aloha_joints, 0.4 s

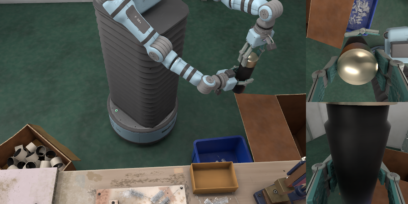R joints 44 -11 32 73 -59 -97, 559 92 109, 33 91 -25, 94 -34 0, 60. L joints 80 -15 26 -3 -106 167, 555 80 223, 0 0 -100, -45 -89 0, 62. Torso joints 323. Camera 782 -798 1022, -38 44 -81, 74 67 1
[1.389, -0.258, 0.448, -0.048, -1.846, 2.916, 0.51, 0.764, -0.185, 0.557, 1.275, -1.024, -1.696, 0.50, 0.323]

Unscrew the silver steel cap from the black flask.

[1.428, -0.257, 0.455, -0.039, -1.889, 2.916, 0.39, 0.723, -0.178, 0.642, 1.251, -1.031, -1.646, 0.41, 0.323]
